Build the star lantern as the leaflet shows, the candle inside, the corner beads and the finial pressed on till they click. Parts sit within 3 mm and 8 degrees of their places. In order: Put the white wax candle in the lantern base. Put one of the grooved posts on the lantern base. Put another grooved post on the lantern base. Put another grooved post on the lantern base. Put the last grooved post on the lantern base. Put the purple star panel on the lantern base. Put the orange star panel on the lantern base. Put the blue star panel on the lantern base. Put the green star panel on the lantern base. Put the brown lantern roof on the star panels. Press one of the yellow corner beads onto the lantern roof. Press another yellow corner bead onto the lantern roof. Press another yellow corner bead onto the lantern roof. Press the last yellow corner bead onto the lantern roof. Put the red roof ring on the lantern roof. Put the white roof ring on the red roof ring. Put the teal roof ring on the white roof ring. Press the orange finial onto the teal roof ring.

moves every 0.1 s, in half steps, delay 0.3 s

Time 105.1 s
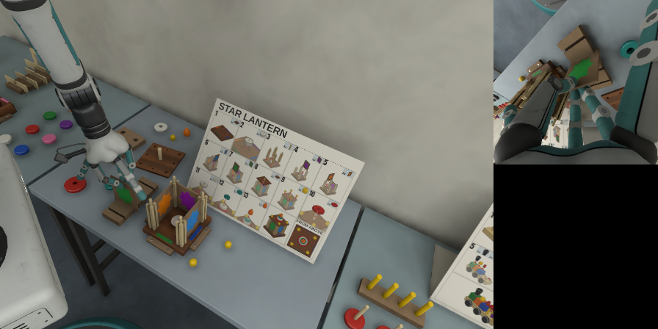C544 R440661392526596486548500588003t500491647i613463629m506507651r493508649l388464629e421508359

Rt500502499i499500501l502501502
Ri499500500
Ri499501501
R498494498i499501501
R498490496i499501501
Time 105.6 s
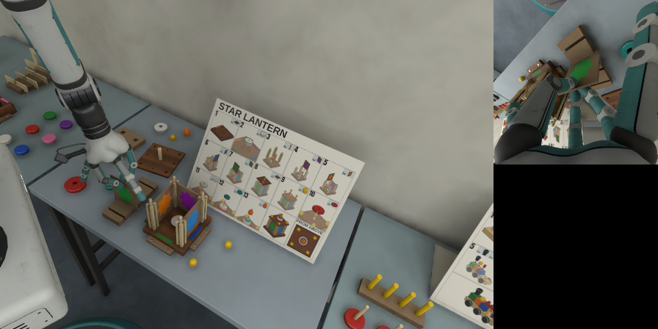C544 R440661391526596486548500588004t500491646i607465634m506508647r493508647l393465634e421508359

R498480496
R501468494
R503450492
R507436489
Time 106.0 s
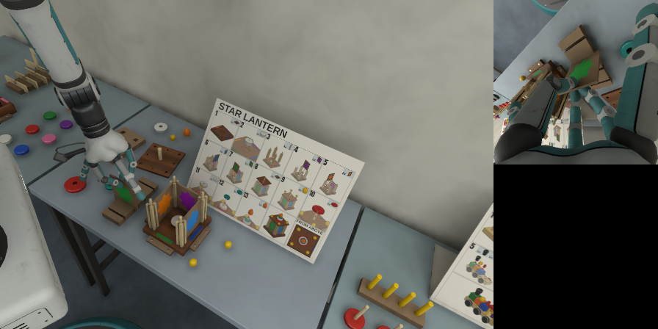C544 R440660391526596486547500588004t500491646i606466635m506508647r493508647l394466635e421507359

R524420486
R542410482
R557406474500502500500
R568408467
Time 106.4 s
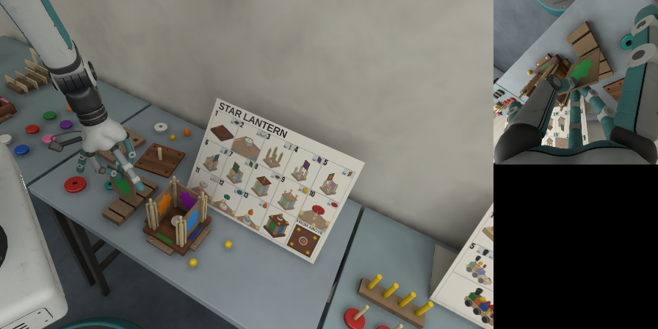C544 R440651390526596486547500588004t500491646i606466635m506508647r493508647l394466635e421501350

R578426452
R579450438
R572474431
R561490434498502498500
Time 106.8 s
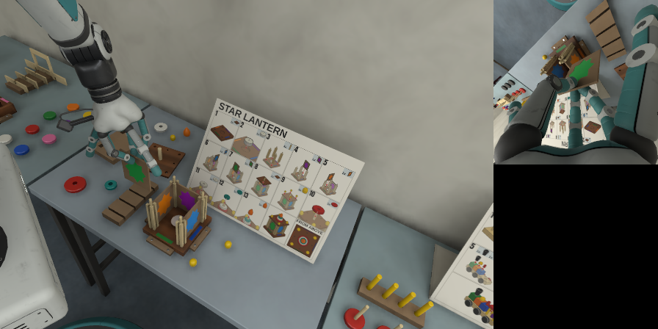C544 R454629384525596487548500588004t500491646i606466635m506508647r493508647l394466635e423492331

R544504446
R528510461
R514512479
R505510490
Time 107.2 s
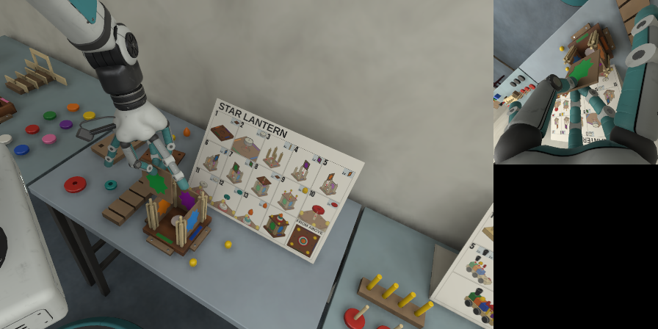C544 R469624371525596486549500587004t500491646i606466635m506508647r493508647l394466635e425488319

R500506496
hold
hold
hold
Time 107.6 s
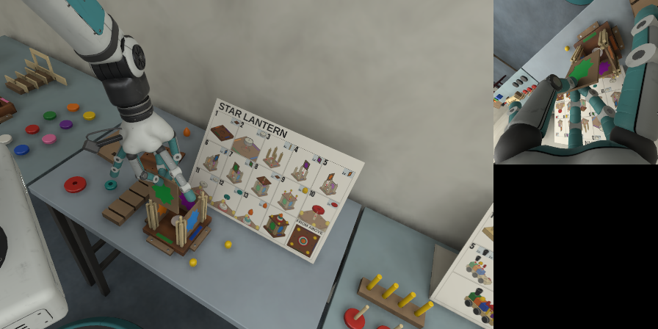C544 R471627367526596485549500587004t500491646i606466635m506508647r493508647l394466635e426488319

R502502500500502500500
R502506502500504500500
R502510500
R500510498
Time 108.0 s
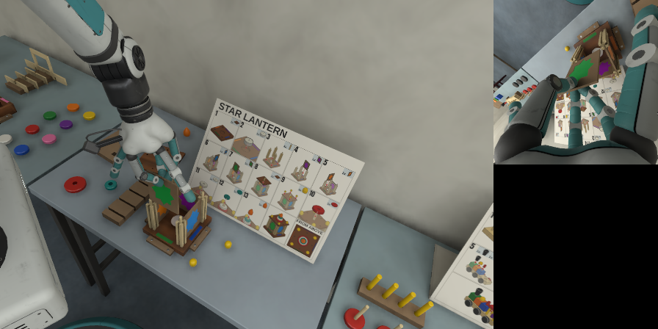C544 R471627367526595485549500587004t500491646i606466635m506508647r493508647l394466635e426488319

R500512498
R500514498
R500516498
R500516496
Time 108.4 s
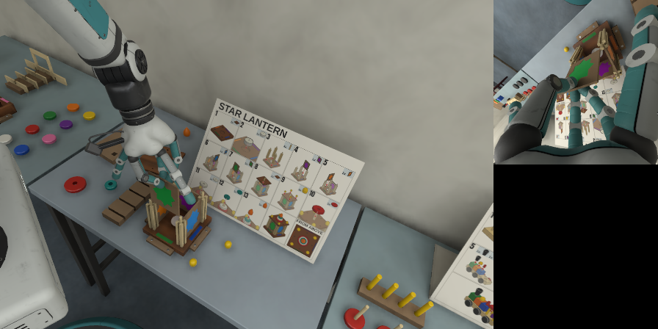C544 R472629368525595485550500586004t500491646i606466635m506508647r493508647l394466635e427489321

R498512496
R498510498
R500508498
R500508498
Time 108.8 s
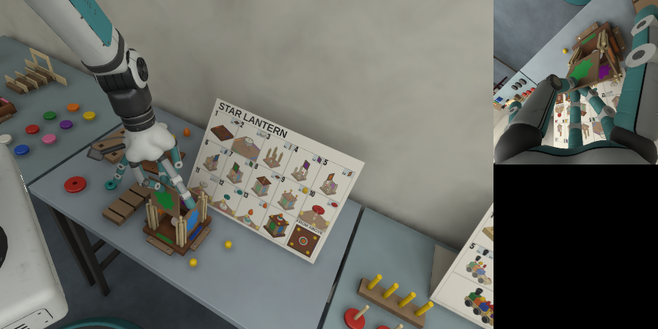C544 R472633368525595485550500586004t500491646i606466635m506508647r493508647l394466635e429490324

hold
hold
hold
R500510496
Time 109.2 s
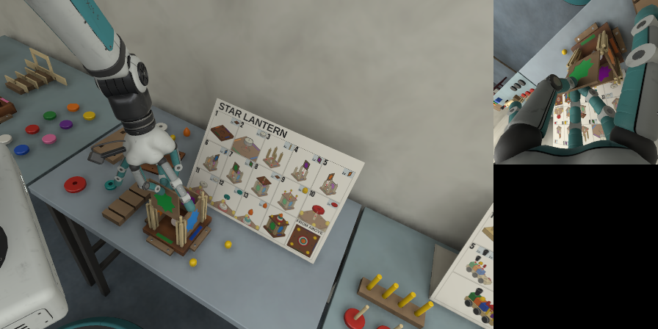C544 R472635368526595485550500586004t500491646i606466635m506508647r493508647l394466635e430491326

R500522496
R500534496
R500540498
R498548498
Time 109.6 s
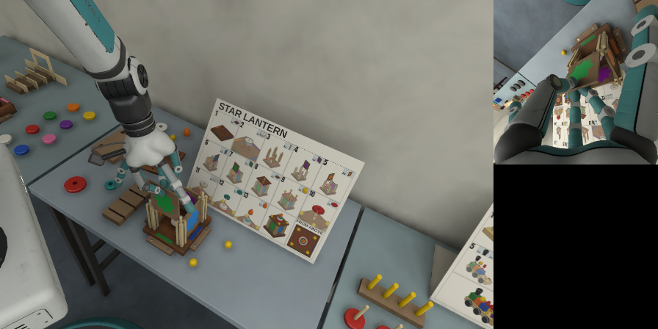C544 R472636368526595485550500586004t500491646i606466635m506508647r493508647l394466635e430491327

R498552496
R500550496
R500544498
R498536498
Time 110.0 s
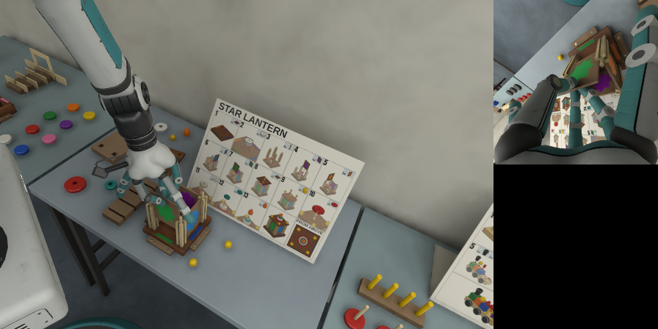C544 R472647367525595484550501586004t500491646i606466635m506508647r493508647l394466635e434495335

R498528498
R500520498
R500514496m498498499
Rt500501500m499499500r501499500
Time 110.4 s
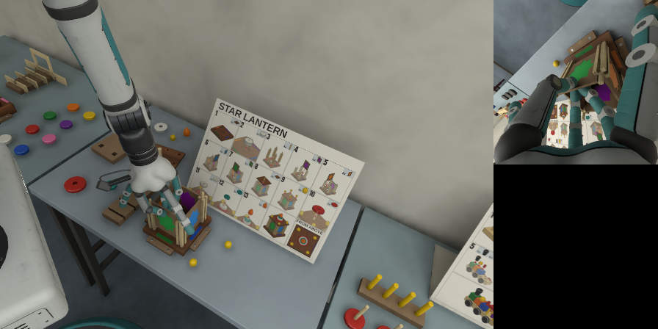C544 R472655367525595484551501586004t500491646i606466635m506508647r493508647l394466635e439500344

Rt500499500m500501500r500501500
hold
Rt500499499m501501499r499501499
Rt500499500r499501500
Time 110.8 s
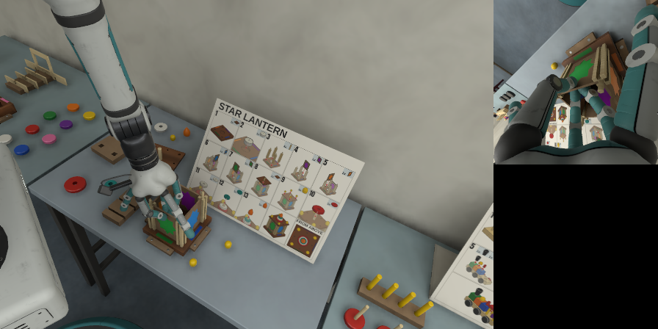C544 R472659367526595485550500586005t500491647i606466635m507508648r493509647l394466635e440503347

Rt500497500m502503500r498503500
Rt500495500i502499498m503504500r498503500l498499498
Rt500496500i504498496m502503500l496499496
Ri505498495l495498496
Ri505498496r500501500l495498496
hold
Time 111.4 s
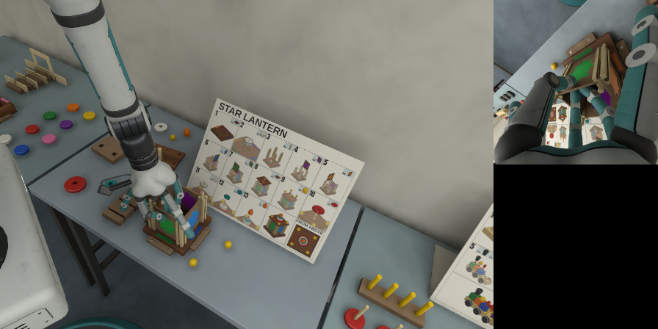C544 R472659367526595485550500586012t500487646i606466635m509511647r491511647l394465635e440503347

hold
R500486498t500499500
R500472500t500498500m500501499r499502500
R498460504t500496500m502503499r498503500
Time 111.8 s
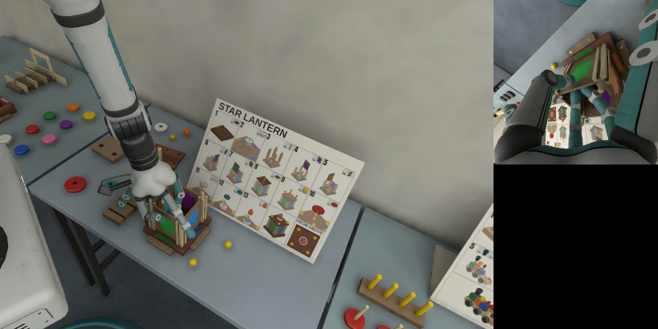C544 R472659367526595485550500586015t500485646i612464630m510513647r490512647l388463630e440503347

R497456512r498503500
R496458538502500502500
R491464567503502506500i500500499
R484474593505502509500
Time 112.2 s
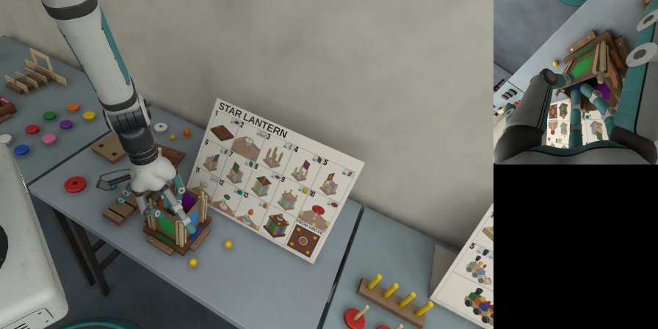C544 R472654368526595485550500586018t500482646i612463630m510513646r490514647l388463629e438499343

R480484608509502511500i501500499
R477502616510502515500
R477516616510504515500i502499498
R475528614510504515500i504499496
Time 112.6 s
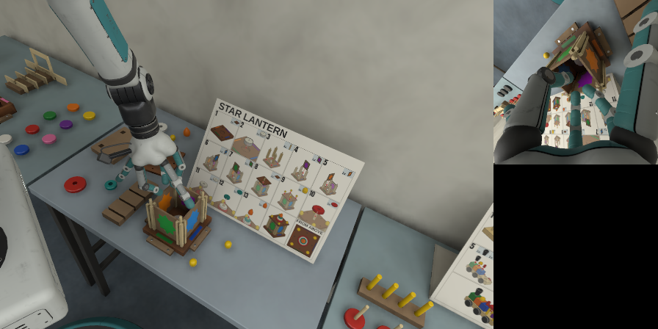C544 R469646382522597487551500586023t500481646i610464631m512516646r488516647l388463629e435498342

R474534612512504515500
R472538610512502515500
R472540608511502513500
R474540594507502511500
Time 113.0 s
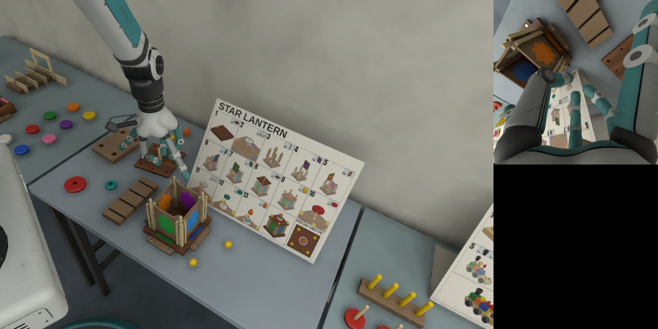C544 R464648404513599492553500585023t500480646i610464632m512516646r488516647l388463629e436506353

R476536576505502507500
R484532551
R491528529
R497516510
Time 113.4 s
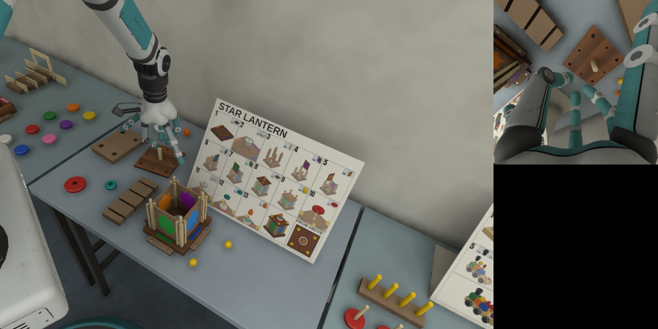C544 R457658431501600498555501584023t500480646i611464631m512516646r488516647l388463629e437519367

R498504500
hold
hold
R500512498
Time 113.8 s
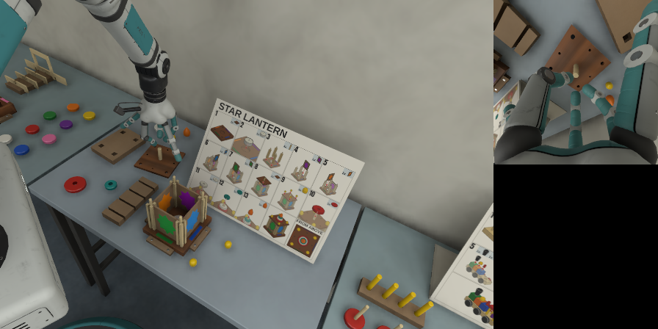C544 R454664439500600499555500583023t500480646i611464631m512516646r488516647l388463629e436526372

R500526498
R500532498
R500532496
R500530496
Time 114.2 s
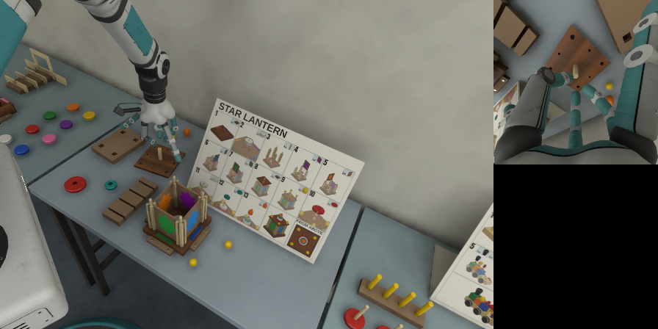C544 R454664439500600500555500583023t500480646i611464631m512516646r488516647l388463629e436526373

R498524498t500501500i502499498m499500500r501499500
R498514498
R498508496t500505498i501500499m497497498r503496498l501501501
R500504496t500502501i502499498m499498501r501498500l500500499
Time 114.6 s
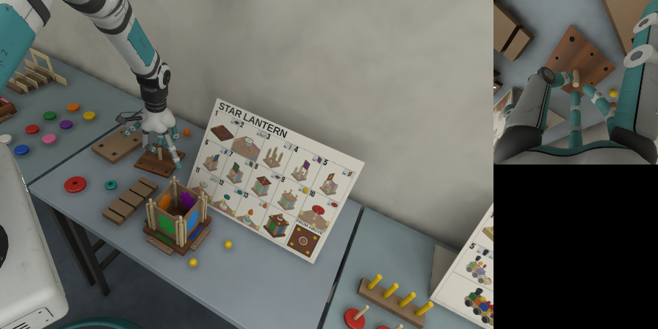C544 R454672439500600500555500583023t500480646i611464631m512516646r488516647l388463629e437531375

R500500498t500502499i501500499m499498499r502498499l500500499
Rt500506497i499500501m497495497r504495497l504501503
Rt500501501i501500499m499499501r501499501l499500499
Rt500501502m499499502r501498502
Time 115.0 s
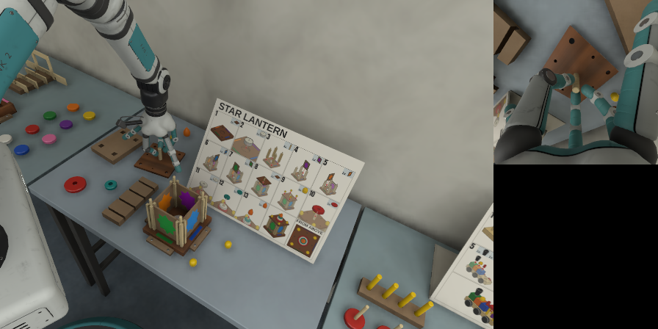C544 R454675439500600500555500583018t500483645i611464631m510514645r490514646l388464630e437533376

Rt500501502m499499502r501499502l497499498
Rt500504500m497496500r503496500
Rt500505500i502499498m497496500r504495500
Rt500501499m499499499r501498499
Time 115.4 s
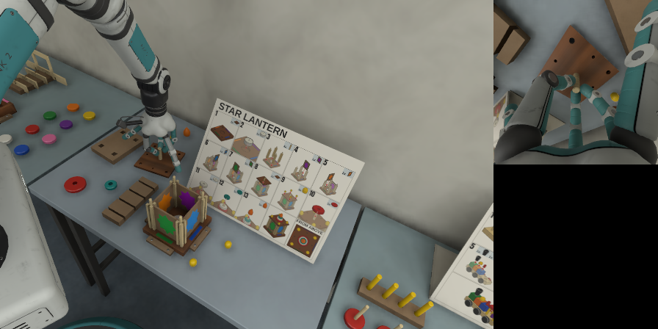C544 R454675439500600500555500583013t500486646i611464631m509512646r492512647l389464630e437533376

Rt500506496i501500499m497495496r504495496l502501502
Rt500511493i497501503m494492494r506492493l505502504
Rt500513492i493502506m493491493r507490492l507502506
Ri493502506l506502505
